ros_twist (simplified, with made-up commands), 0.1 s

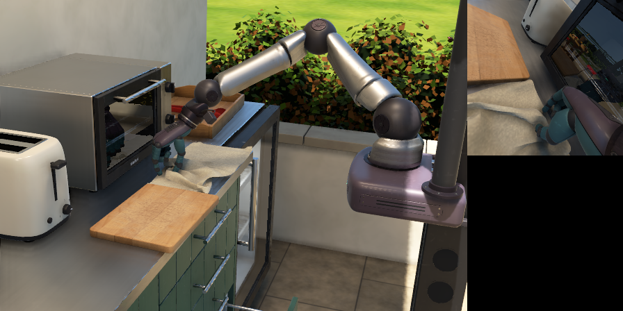R 641 82 926, 2 2 -100, 78 63 3, 15, tips 15 25 124, 16 68 125, 6 43 74, -10 40 66, -21 39 59. Camera 30 1467 1535, 27 -90 -35, -95 -30 3

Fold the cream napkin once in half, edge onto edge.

twist: {linear: {x: 0.004, y: -0.016, z: 0.001}, angular: {x: 0.00, y: 0.01, z: -0.69}}
gripper: {position: 0.020}
thumb: {thumb_x: 0.000, thumb_y: 0.000, thumb_z: 0.000}
index: {index_x: 0.000, index_y: 0.000, index_z: 0.000}
middle: {middle_x: 0.000, middle_y: 0.000, middle_z: 0.000}
ring: {ring_x: 0.000, ring_y: 0.000, ring_z: 0.000}
little: {little_x: 0.000, little_y: 0.000, little_z: 0.000}
